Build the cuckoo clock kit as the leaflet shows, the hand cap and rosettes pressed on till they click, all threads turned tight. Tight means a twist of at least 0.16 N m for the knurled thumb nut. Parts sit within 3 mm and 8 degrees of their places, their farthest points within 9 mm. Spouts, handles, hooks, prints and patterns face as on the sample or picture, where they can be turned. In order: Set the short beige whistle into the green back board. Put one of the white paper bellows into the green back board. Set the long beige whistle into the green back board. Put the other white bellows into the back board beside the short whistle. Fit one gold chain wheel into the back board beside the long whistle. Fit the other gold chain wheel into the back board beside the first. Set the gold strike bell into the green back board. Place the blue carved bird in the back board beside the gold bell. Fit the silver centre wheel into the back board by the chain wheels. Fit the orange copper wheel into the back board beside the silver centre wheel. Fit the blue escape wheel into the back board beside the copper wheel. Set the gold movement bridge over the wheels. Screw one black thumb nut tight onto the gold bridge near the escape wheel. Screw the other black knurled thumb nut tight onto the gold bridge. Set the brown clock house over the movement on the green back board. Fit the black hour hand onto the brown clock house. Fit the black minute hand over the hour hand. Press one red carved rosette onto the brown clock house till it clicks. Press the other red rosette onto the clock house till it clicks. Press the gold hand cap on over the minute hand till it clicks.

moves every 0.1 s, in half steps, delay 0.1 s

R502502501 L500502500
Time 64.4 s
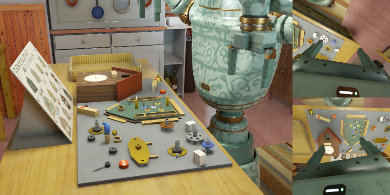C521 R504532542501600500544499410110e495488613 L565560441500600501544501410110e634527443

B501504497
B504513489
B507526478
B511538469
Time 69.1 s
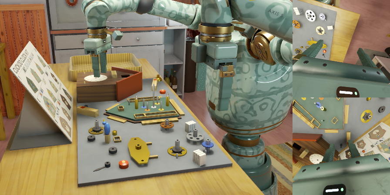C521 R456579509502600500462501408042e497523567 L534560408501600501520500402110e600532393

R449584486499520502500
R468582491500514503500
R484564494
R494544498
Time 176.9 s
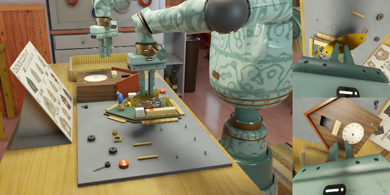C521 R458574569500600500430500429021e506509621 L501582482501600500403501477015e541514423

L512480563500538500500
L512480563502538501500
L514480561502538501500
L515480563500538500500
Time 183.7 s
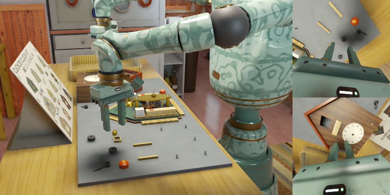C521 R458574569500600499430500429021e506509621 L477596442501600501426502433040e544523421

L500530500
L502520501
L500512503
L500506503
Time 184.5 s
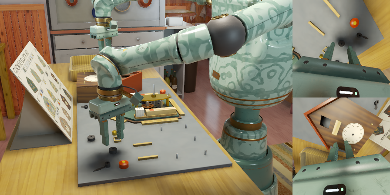C521 R458574569500600499430500429021e506509621 L476603440501600501427501432040e543528423

L497532503
L497540503
L499536502
L501528498
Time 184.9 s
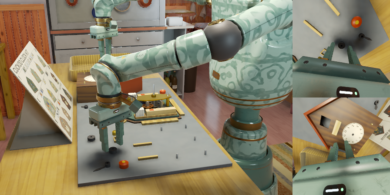C521 R458574569500600499430500429021e506509621 L475610441501600501427501432040e542532426

L501518498
L500510500
hold
hold
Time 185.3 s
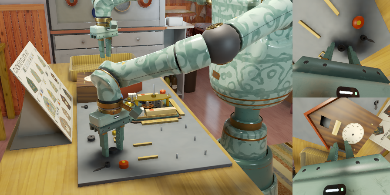C521 R458574569500600499430500429021e506509621 L475613441501600501427501432040e542533426

L503502500500500500460
hold
hold
hold
hold
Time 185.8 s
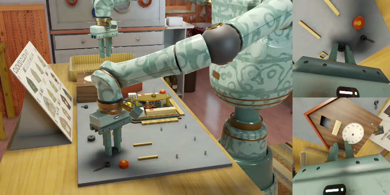C521 R458574569500600499430500429021e506509621 L476613441501600501427501432021e542533426

hold
L500478500
L500452503500498500500
L505430522500490500500
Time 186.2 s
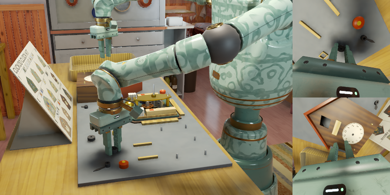C521 R458574569500600499430500429021e506509621 L476609441501600501427501431021e542530425

L511426543500482500500e499448486
L515442565500474500500
L519464582500466500500
L520478588500462500500
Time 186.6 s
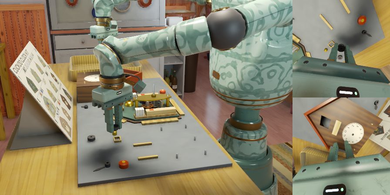C521 R458574569500600499430500429021e506509621 L478596451500600500439500421021e542522423

L520482588501462498500
L520480588501464498500
L521480589500464500500
L521480589500462500500
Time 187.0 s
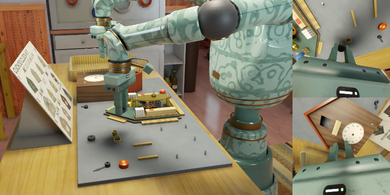C521 R458574569500600500430500429021e506509621 L482591470500600500463500407021e537517429

L523482588500462500500
L523482588503462500500
L520482588503462500500
L520482588500462500500e477468552
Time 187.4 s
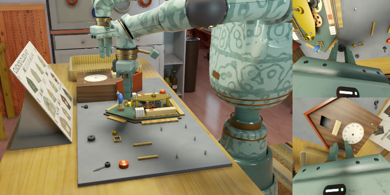C521 R458574569500600499430500429021e506509621 L487587489501600500490500401021e532512438

L520484588500464500500e476468559
L521498583500466500500e481478557
L520516575502468501500
L512532547502478501500
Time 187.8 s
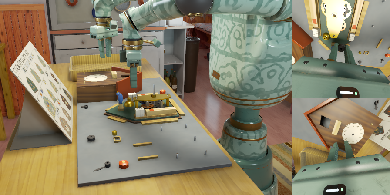C521 R458574569500600499430500429021e506509621 L491585507501600500516500401021e527508450

L506540521
L500536506501498498500
L500524500
hold
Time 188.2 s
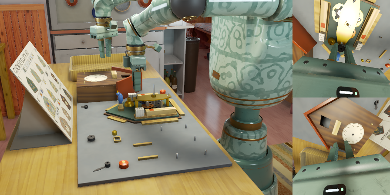C521 R458574569500600499430500429021e506509621 L492592511501600500523500403021e526512453

L503504500
hold
hold
hold
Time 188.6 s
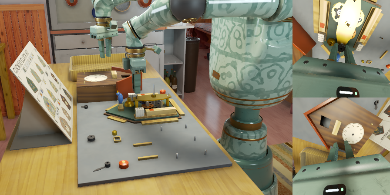C521 R458574569500600499430500429021e506509621 L492593511501600500523500403021e526512453

L501508498
L501514498500500503500
L501518498
L502518501
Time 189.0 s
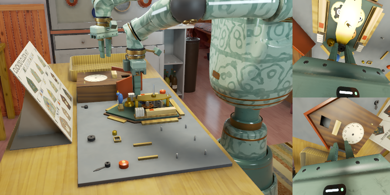C521 R458574569500600499430500429021e506509621 L492595511500600501523501403021e526514453

L500516500
L502514501
L503516500
L503514500
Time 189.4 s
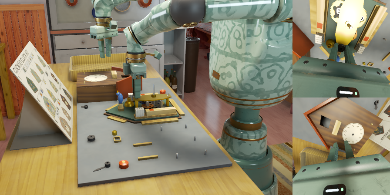C521 R458574569500600499430500429021e506509621 L492598511500600500523501403021e526516453

L503510500
hold
hold
L503508500498542499505
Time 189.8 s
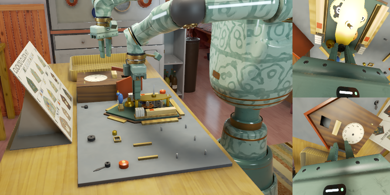C521 R458574569500600499430500429021e506509621 L492598511500600501523501403021e526516453

L503508500498586499500
L503508500498604499500
L503508500498608499500
L503508500498608499500
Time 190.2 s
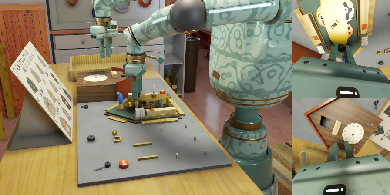C521 R458574569500600499430500429021e506509621 L492598511500600500465500406021e527519452

L503508500498606499500
L503508500500606500500
L503508500500608500500
L503508500498610499500
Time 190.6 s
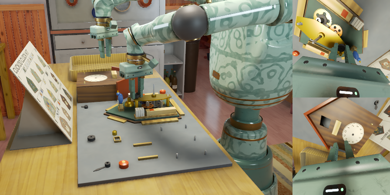C521 R458574569500600499430500429021e506509621 L492598511500600501405500468021e528525451

L501508498498608499500
L501508498499606502500
L501508498500606500500
L501508498498606499500
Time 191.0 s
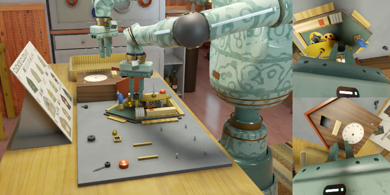C521 R458574569500600499430500429021e506509621 L492598511500600501410500544021e529530450

L501508498500606500500e503512500
L501508498500608500500
L501508498499608502500
L501508498500608500500
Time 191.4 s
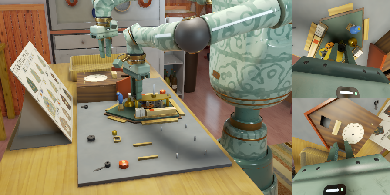C521 R458574569500600499430500429021e506509621 L492598511500600501467499594021e530533450

L501508498498608499500
L501508498498608499500
L501508498500608500500
L501508498500606500500
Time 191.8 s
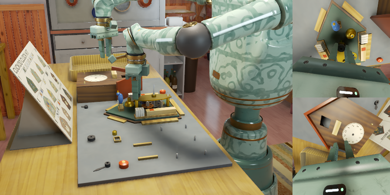C521 R458574569500600499430500429021e506509621 L492598511500600501534499594021e530535450

L501508498500608500500
L501508498500606500500
L501508498497600500500
L501508498499564502500
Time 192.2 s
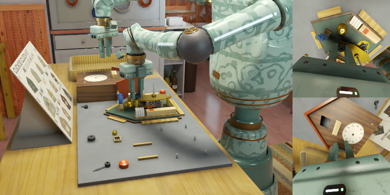C521 R458574569500600499430500429021e506509621 L492598511500600501593500536021e532540451

L501508498500524500500
hold
hold
L503508497500500500513
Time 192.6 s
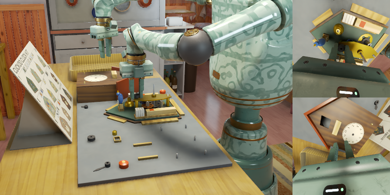C521 R458573569500600499430500429021e506509621 L492598511500600501597500526021e532540451

hold
hold
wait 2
L500500500
L500498500500494500500
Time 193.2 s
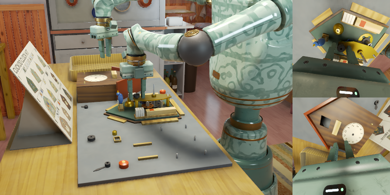C521 R458574569500600499430500429021e506509621 L492599511500600501597500526034e532540450

L500498500500454500500
L502500501500412500500
L502500501500392500500
L500500500500388500500
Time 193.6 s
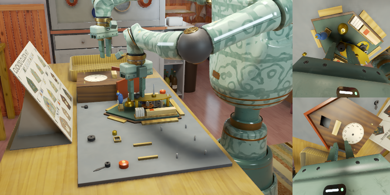C521 R458574569500600499430500429021e506509621 L492598511500600500571500571034e531538450

L501502498500386500500
L501502498500386500500
L500500500500388500500
L502500501500386500500
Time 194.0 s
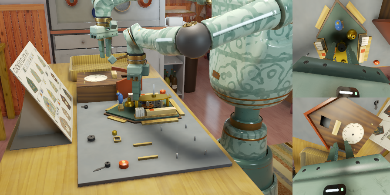C521 R458574569500600499430500429021e506509621 L492598511500600500495500600034e530534450

L502502501500386500500
L500502500502386501500
L500502500502388501500
L500502500500388500500
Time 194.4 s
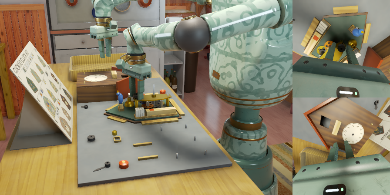C521 R458574569500600499430500429021e506509621 L492598511500600501422499562034e529531450

L502500501500388500500e492472506
L502500501500388500500
L501500498500388500500
L501502498501386498500
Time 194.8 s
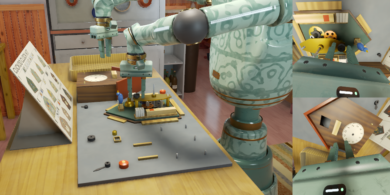C521 R458574569500600499430500429021e506509621 L492598511500600500401500485034e528525451

L502502501503386500500
L502502501500388500500
L502500501500388500500
L500500500500388500500e494468510
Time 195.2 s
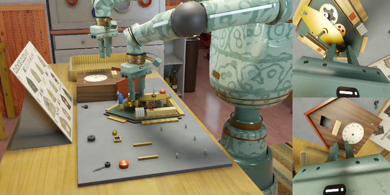C521 R458574569500600499430500429021e506509621 L492598511500600500445500416034e527521452

L500502500500388500500
L500502500502386501500
L502502501502386501500
L503500500501386498500
